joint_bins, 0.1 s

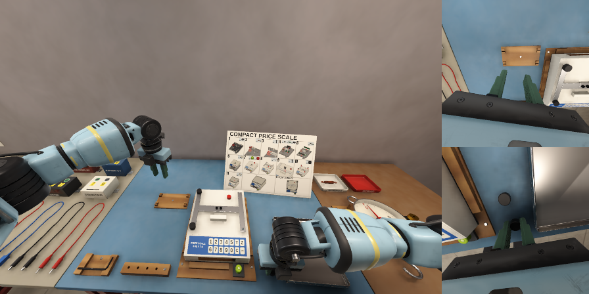R joints 77 42 -99 126 -119 81 -92, 299 -154 22, 1 0 -100, -1 -100 0, 20. L joints 96 37 -85 74 86 -92 22, 559 264 177, -1 0 -100, -26 -97 0, 36. Torso joints 507. Base. Camera 116 3 602, 84 3 -55, 3 -100 0

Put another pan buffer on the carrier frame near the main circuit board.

133 126 132 128 135 132 139 1 128 128 128 128 128 128 128 83 128 128 128 128
